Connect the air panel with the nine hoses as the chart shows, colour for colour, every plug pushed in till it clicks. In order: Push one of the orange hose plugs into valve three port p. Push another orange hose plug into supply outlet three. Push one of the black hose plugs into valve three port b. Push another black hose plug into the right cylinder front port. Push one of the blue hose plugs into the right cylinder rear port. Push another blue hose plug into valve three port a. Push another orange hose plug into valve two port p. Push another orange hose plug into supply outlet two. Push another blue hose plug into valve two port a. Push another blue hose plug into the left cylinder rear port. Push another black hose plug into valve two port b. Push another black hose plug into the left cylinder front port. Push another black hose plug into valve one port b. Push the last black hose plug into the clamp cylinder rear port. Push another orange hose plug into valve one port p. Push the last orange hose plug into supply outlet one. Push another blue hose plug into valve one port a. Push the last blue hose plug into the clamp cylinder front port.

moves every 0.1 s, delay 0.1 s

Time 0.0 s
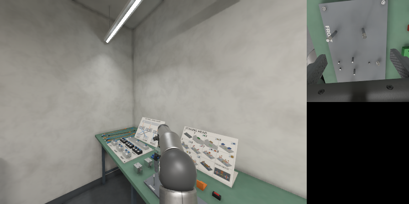C503 R514610407500600500576500565110e513548316 E460503

hold
E493510
E474536
E451569
E431597
E422609
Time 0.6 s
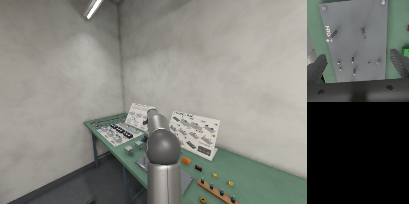C517 R483605406500600500564500577110e498543317 E450517

E427602
E445576
hold
hold
hold
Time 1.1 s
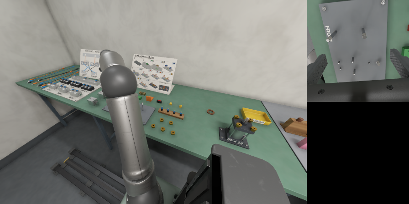C539 R434596397500600500540500591110e473534315 E434539

hold
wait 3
R500499500
R500496500e500496500
R500491500e500490500
R500486500e500485500
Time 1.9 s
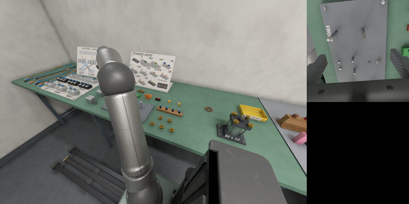C539 R434596396500600500540500592110e473534315 E433539

R500483500e500482500
R500479500e500480500
R500475500e500480500
R500475500e500480500
R500479500e500480500
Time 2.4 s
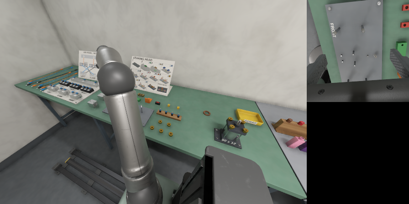C539 R434594396500600500540500592110e473534315 E433539

R500481500e500480500
R500480500e500480500
R500479500e500480500
R500481500e500480500
R500480500e500480500
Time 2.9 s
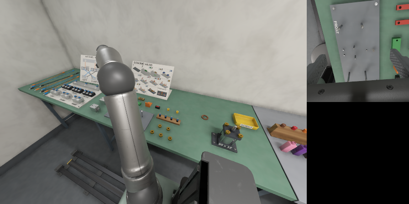C539 R434594396500600500540500592110e473534315 E433539

R500480500e500480500
R500480500e500480500
R500481500e500480500
R500481500e500480500
R500480500e500480500
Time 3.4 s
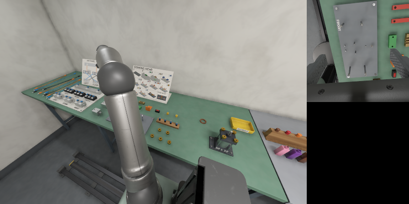C539 R434594396500600500540500592110e473534315 E433539

R500480500e500480500
R500481500e500480500
R500480500e500480500
R500480500e500480500
R500480500e500480500
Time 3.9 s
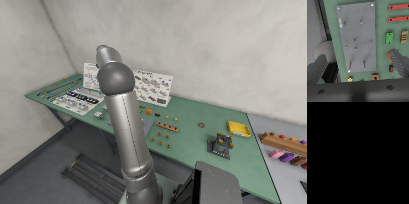C539 R434594396500600500540500592110e473534315 E433539

R500481500e500480500
R500482500e500480500
R500484500e500480500
R500488500e500483500
R500493500e500490500
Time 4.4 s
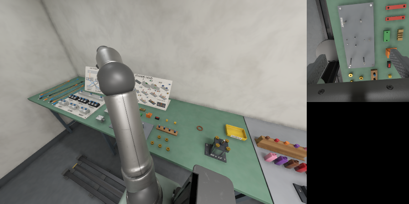C539 R434596396500600500540500592110e473534315 E433539

hold
hold
hold
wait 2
B503500500
B508500500
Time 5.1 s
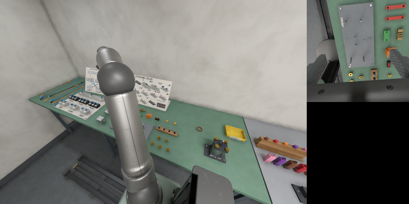C539 R433596396500600500540500592110e473534315 E433539

B514500500
B518500500
B523500500
B527500499
B532501499
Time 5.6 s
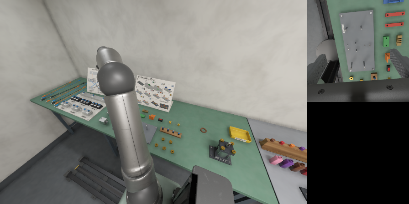C539 R434596396500600500540500592110e473534315 E433539

B536501500
B541500500
B545500499
B548500499
B551501500
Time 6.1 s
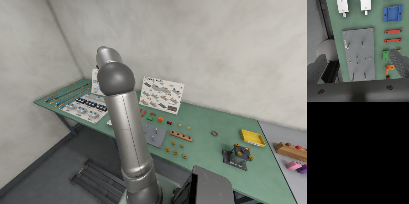C539 R434596396500600500540500592110e473534315 E433539

B555501500
B558500499
B561501499
B563501499
B566500499
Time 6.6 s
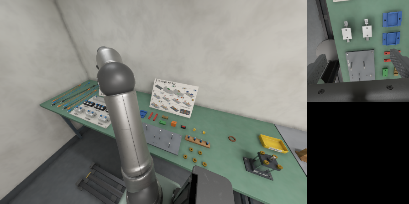C539 R434596397500600500540500592110e473534315 E433539

B568501499
B570501499
B571501500
B571502500
B572501499
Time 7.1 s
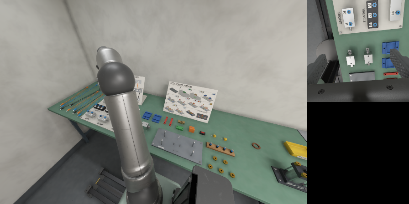C539 R434596396500600500540500592110e473534315 E433539

B572500499
B572501499
B572502499
B571502499
B570501499
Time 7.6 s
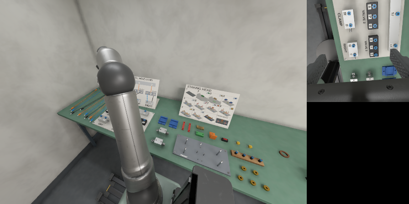C539 R434596396500600500540500592110e473534315 E433539

B569501499
B567502499
B565501499
B563501500
B560502500
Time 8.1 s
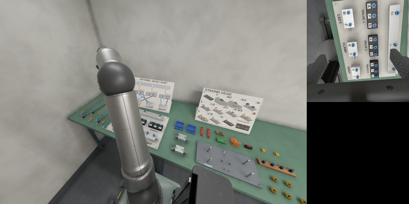C539 R434596396500600500540500592110e473534315 E433539

B557501499
B553501499
B550501499
B547501500
B543502500
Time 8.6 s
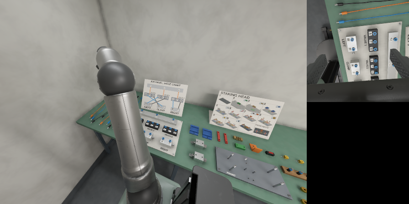C539 R434596396500600500540500592110e473534315 E433539

B539501499
B534500499
B530501500
B525501500
B521500500
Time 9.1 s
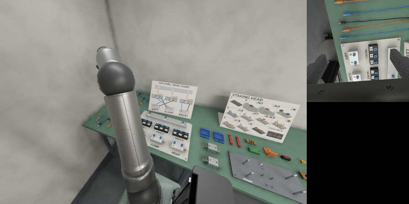C539 R434596396500600500540500592110e473534315 E433539

B516500500
B511501500
B506501500
hold
hold
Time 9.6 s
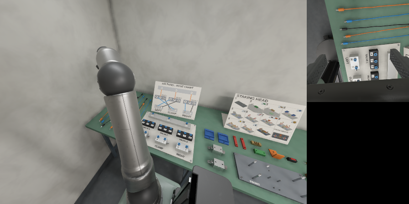C539 R434596396500600500540500592110e473534315 E433539

hold
hold
hold
R502509499500501500500
R504520498499503499493
R506530497497509495500
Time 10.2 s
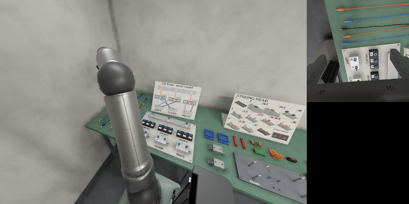C539 R434599396500600500541500591110e473534315 E433539

R508538496495516491486
R509541495493521489500
R510538495492524489486
R509536495490524489500
R508534494489524490486
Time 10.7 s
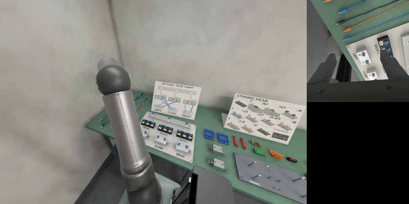C539 R439619394515598484571500570075e466541325 E433539

R507533494488525491500
R506531494487525493487
R506531495486525494500
R506531495486525495486
R505532495486524497500
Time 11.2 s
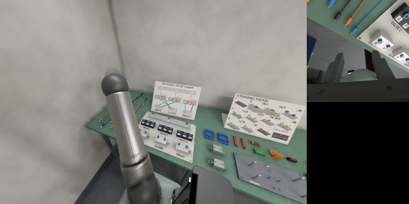C539 R443637390514587453596500529035e462555340 E433539

R504532495486524498500
R503534495485524500500
R502536494486524501500
R500535493488521501500
R498532492490517502500
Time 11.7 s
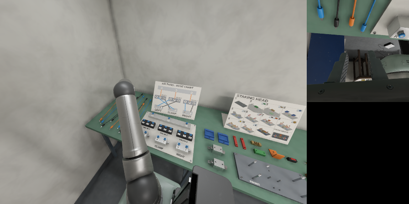C539 R444656387488570430599500483034e467570353 E433539

R498525494494511502500
R499517496498505501500
R499508497
hold
R500500500500500500500
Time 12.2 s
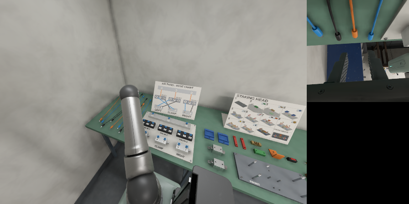C539 R444666385477564427595500469034e468574356 E433539

hold
R500501500500500500496
R498504497
R496509494500501500495
R495515490500502500500
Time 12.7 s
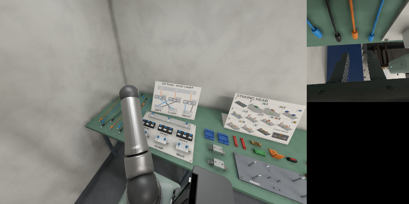C539 R443668383476564427595500469025e468575356 E433539

R494521487500502500500
R495522487
R496520489
R497515492
R498511495
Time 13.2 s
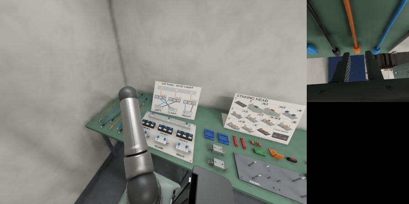C539 R440679377475564428594500467025e466577357 E433539

hold
hold
R500500500500501500475
hold
hold
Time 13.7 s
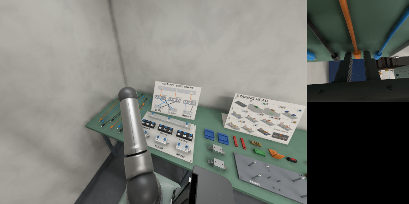C539 R440680376474564428594500466011e466578357 E433539

hold
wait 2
R501491500501500500500
R504480500502500500500
R511468501505502498500
R518460502508505496500
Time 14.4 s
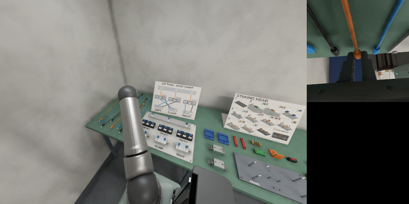C539 R441674376474566430594500466011e467570353 E433539

R527458502511506496500
R534462504513506495500
R538466507514507493500
R541469509514508492500
R545475513515509491500
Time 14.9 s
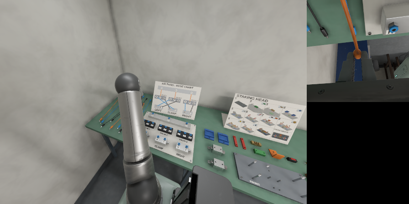C539 R459653379474583451589500454011e475547335 E433539

R548481516516509490500
R549488519516509489500
R550494521515509489500
R551499521515510488500
R552502518516510487500
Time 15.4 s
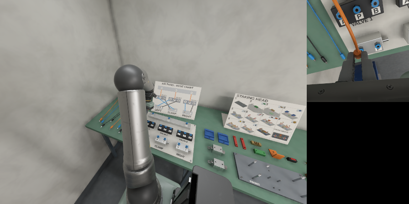C539 R486646389486597482579500438011e480538325 E433539

R553505514516509486500
R554508508515509486500
R554509500514510485500
R553508492513510485500
R550507484512509485500
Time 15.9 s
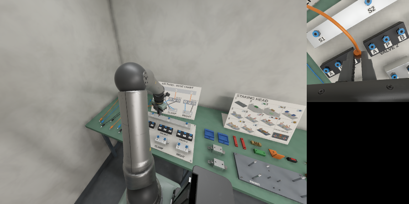C539 R516649393512599510566500425011e481535320 E433539

R549506477511509485500
R546505472511508485500
R544505468510508485500
R543507466508508486500
R541510466507507487500
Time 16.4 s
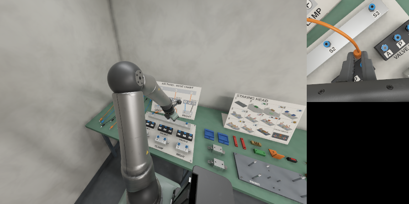C539 R543652378541587526553500415011e476535318 E433539

R537516470506505489500
R530519477504504491500
R521519487502502494500
R510516496501501497500
R504509499
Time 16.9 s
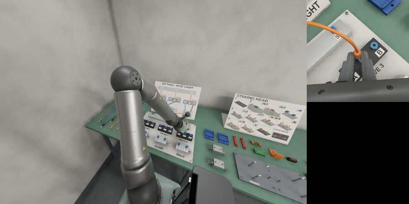C539 R559661366557577529546500411011e476543331 E433539

hold
hold
hold
hold
R500504499
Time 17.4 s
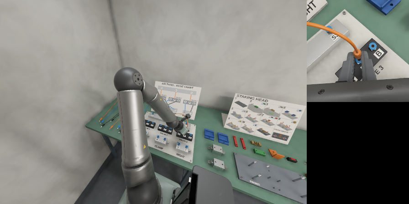C539 R559662366557577529546500411011e477543331 E433539

R499507499e498506507
R499507499
R499507499
R500509500
R500510500
